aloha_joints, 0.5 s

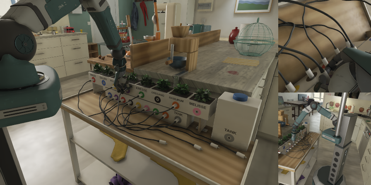R joints -39 55 92 24 -90, 505 322 104, 49 -38 -79, -43 68 -59, 0, tips 23 38 104, 19 60 108, 6 45 63. Torso joints 664. Base. Camera 143 -572 504, 41 83 -39, 90 -44 -1
[-0.686, 0.955, 1.604, 0.413, -1.571, 0.00, 0.023, 0.038, 0.104, 0.019, 0.060, 0.108, 0.006, 0.045, 0.063, 0.664, 0.000, 0.000, 0.000]

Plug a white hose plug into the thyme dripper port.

[-0.696, 0.922, 1.653, 0.385, -1.560, 0.07, 0.022, 0.031, 0.105, 0.019, 0.065, 0.108, 0.006, 0.044, 0.064, 0.664, 0.000, 0.000, -0.001]
